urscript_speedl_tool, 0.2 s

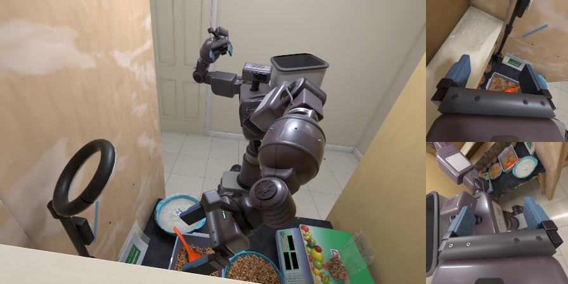R 57 191 1173, 0 50 -86, -87 42 24, 94. L -16 372 221, -83 53 -15, -18 0 98, 94. Camera 1619, 4 54 84, 100 -7 0

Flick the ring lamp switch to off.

halt
